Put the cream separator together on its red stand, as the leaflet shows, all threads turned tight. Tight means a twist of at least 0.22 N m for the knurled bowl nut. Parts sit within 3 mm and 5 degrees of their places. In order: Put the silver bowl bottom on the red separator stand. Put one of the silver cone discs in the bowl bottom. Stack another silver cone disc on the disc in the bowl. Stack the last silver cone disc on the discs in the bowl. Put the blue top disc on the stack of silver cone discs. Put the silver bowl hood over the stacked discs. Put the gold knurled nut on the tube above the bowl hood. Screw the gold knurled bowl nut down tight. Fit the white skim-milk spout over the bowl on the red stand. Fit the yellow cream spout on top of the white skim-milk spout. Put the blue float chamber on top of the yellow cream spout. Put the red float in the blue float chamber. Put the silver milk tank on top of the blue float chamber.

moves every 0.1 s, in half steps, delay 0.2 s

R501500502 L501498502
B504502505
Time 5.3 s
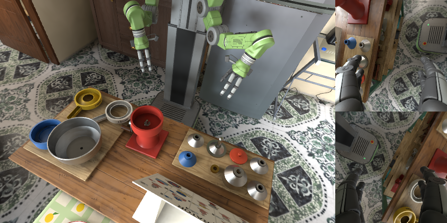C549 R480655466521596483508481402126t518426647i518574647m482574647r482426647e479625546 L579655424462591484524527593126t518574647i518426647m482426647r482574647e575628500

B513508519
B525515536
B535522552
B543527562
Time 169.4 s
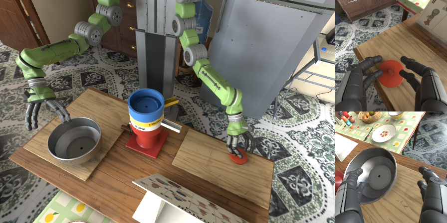C549 R389662367524571434403521488122t519430647i518567647m482570647r482430647e409623477 L593686354530572438410501457039t518528647i518472647m482472646r482528646e542636463

Rt500510500i500489500m500488500r500512500
Rt500511500i500489500m500488500r500512500
Rt500510500i500489500m500488500r500512500
Rt500509500i500489500m500488500r500512500
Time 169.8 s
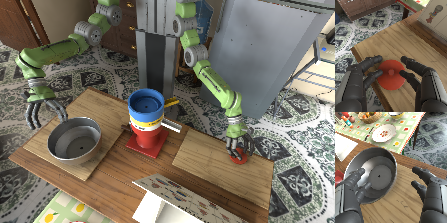C549 R389662367524571434403521488101t519436647i518553647m482554647r482445647e409623477 L594689353530572438410501457039t518528647i518472647m482472646r482528646e543637463

Rt500509500i500488500m500488500r500512500
Rt500510500i500488500m500488500r500512500 L500498502
Rt500510500i500488500m500488500r500512500
Rt500510500i500495500m500495500r500505500
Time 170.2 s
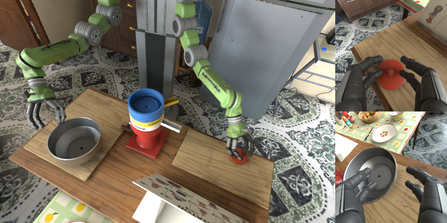C549 R389662367524571434403521488075t519449647i518540647m482540647r482460647e409623477 L594689353530572438410501457039t518528647i518472647m482472646r482528646e543637463

Rt500510500i500496500m500495500r500505500
Rt500512500 L500498502
Rt500502499i500495499m500496499r500504499
Rt500507498i500487497m500488497r500513497
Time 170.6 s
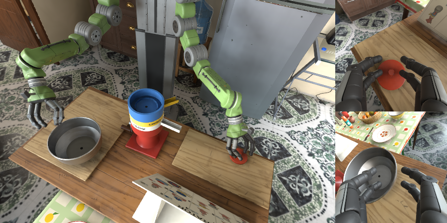C549 R389662367524571434403521488052t519462647i518530647m482530647r482469647e409623477 L594689353530572438410501457039t518528647i518472647m482472646r482528646e543637462

Rt500504500i500499500m500500501r500501500 Lm500506502r500494502
Rt500506499i500495499m500495499r500505499
Rt500501500i500506501m500505501r500494501 Lm500507501r500493501
Rt500500501r500495501 Lm500510499r500491499
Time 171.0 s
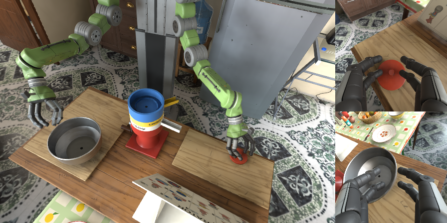C549 R389662367524571434403521488035t519471646i518522645m482523645r482478645e409623477 L594689353530572438410501457039t518528647i518472647m482473647r482527647e543637462

Rt500499501m500505501 Lm500510499r500490499
Lm500509499r500491499
Lm500505499
Lm500505498r500493498
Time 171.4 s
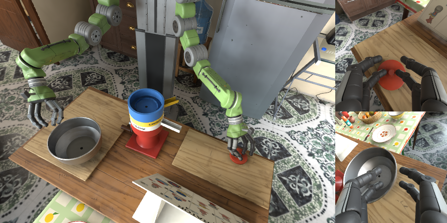C549 R389662367524571434403521488039t519472647i518527646m482527646r482473646e409623477 L594689353530572438410501457039t518528647i518472647m482484648r482517648e543637462

Lm500508497r500490497
Lm500510496r500487496
Lm500513495r500487495
Lr500487495
hold
L498488502
L496470503
L485446505498504500500
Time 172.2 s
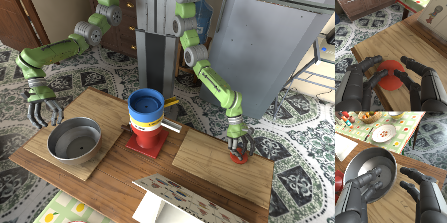C549 R389662367524571434403521488040t519472647i518528646m482528647r482472646e409623477 L594689353530572438410501457039t518528647i518472647m482486647r482513647e543637462

L465426509498508500500
L448414514500512500500
L435410514500514500500
L430410515500514500500
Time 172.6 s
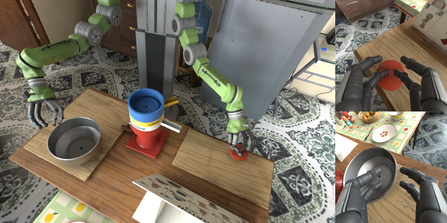C549 R389662367524571434403521488040t519472647i518528646m482528647r482472646e409623477 L590679354528572436409500459039t518528647i518472647m482486647r482513647e541635465

L428410516502514500500
L428412516502516500500
L425414514500516500500
L424416516500516502500
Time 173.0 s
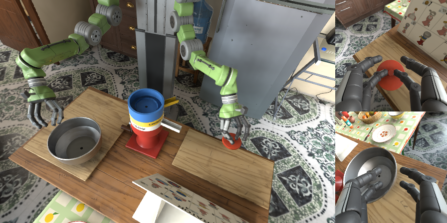C549 R389662367524571434403521488040t519472647i518528646m482528647r482472646e409623477 L576660357523572434405501469039t518528647i518472647m482486647r482513647e537632469

L420416517500514502500
L418418517500514500500
L415422516500516500500
L414426518500516502500
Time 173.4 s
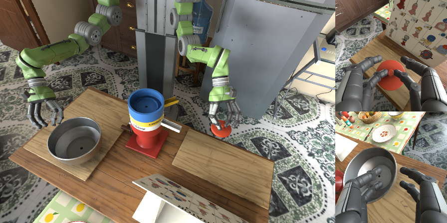C549 R389662367524571434403521488040t519472647i518528646m482528647r482472646e409623477 L560643360515572432402501479039t518528647i518472647m482486647r482513647e533628472

L412428518500514502500
L410432519502514502500
L406436520502516500500
L402444520500516500500
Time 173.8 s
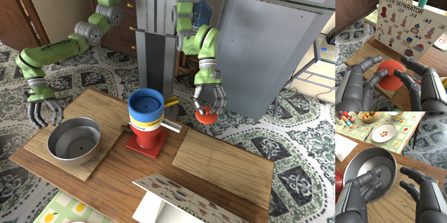C549 R389662367524571434403521488040t519472647i518528646m482528647r482472646e409623477 L542627364508572431401501489039t518528647i518472647m482486647r482513647e530623473

L398452521500516502500
L396460521500514502500
L394472522500514500500
L392490522500516500500
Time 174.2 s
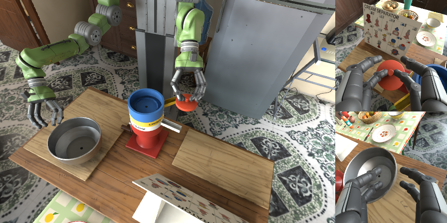C549 R389662367524571434403521488040t519472647i518528646m482528647r482472646e409623477 L521615367501572431400501500039t518528647i518472647m482486647r482513647e525617472

L392508522500516502500
L406524520500514502500
L426532516500512502500
L454528513
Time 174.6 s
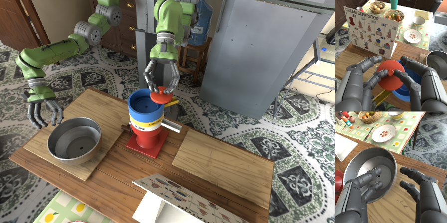C549 R389662367524571434403521488040t519472647i518528646m482528647r482472646e409623477 L498613372494572431401501510039t518528647i518472647m482486647r482513647e520616473

L481514508500504500500
hold
hold
hold
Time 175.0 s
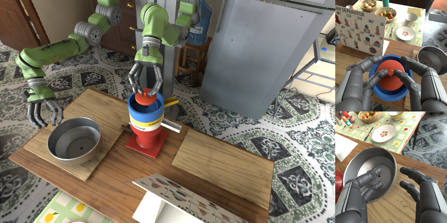C549 R389662367524571434403522488040t519472647i518528646m482528647r482472646e409623477 L486618374490572431401501516039t518528647i518472647m482486647r482513647e518618474

hold
L502498502
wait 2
L502500502
hold
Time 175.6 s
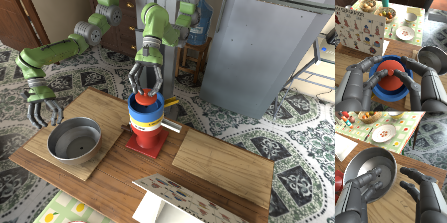C549 R389662367524571434403522488040t519472647i518528646m482528647r482472646e409623477 L486618374489572432401501516039t518528647i518472647m482486647r482513647e518618474

hold
Re500498498 L501516504498500502500e500516502
L501534504
L500546502
L500544502
L500536502
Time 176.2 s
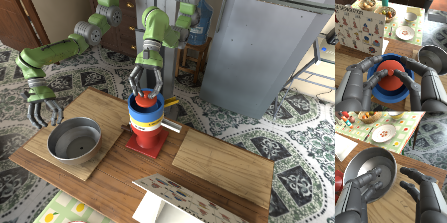C549 R389662367524571434403522488040t519472647i518528646m482528647r482472646e409623477 L486622374489572431401500516039t518528647i518472647m482486647r482513647e518621475

L500526502
L502512502
hold
hold
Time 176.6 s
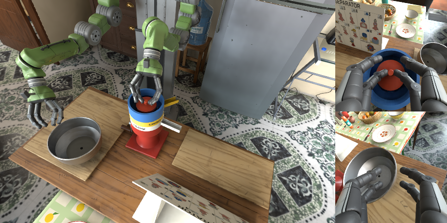C549 R389662367524571434403521488040t519472647i518528646m482528647r482472646e409623477 L486630374489572431401500516039t518528647i518472647m482486647r482513647e519625478

hold
R501520494e497492493 Lm500502500r500499500e501488504
R499542486498500500500 Lm500501500r500499500
R499550484 Lt500501500i500499500m500499500r500501500
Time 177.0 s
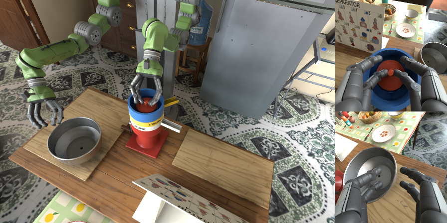C549 R389662367524571434403521488040t519472647i518528646m482528647r482472646e409623477 L486630374489572431401500516039t518528647i518472647m482486647r482513648e519625478

R499554486 L500498502t500502500i500498500m500499499r500501499
R499546484e496502489 L500474502t500503500i500497500m500498499r500502499e493498485
R499542486 L506454501t500504500i500496500m500497500r500503500
R500524492 L533448490500494500500m500492500r500507500
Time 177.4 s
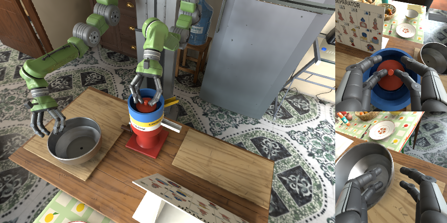C549 R388673363524571434403522488040t519472647i518528646m482528647r482472646e408623474 L486630374489572431401500516042t518529647i518471647m482484648r482515648e520623479

L561452476500488500500t500500499i500499500m500488500r500512500
L583462466500486500500t500497500i500502500m500491499r500510499
L597476462500486500500t500496500i500504500
L603486461498486500500
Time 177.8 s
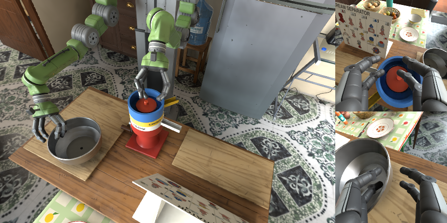C549 R388678362524571434403522488040t519472647i518528646m482528647r482472646e407623472 L492621371491572431401500512048t518532647i518468647m482477647r482522647e519620474

L602492459498486500500
L600498459500484500500
L600502459500484498500
L600506459498484498500
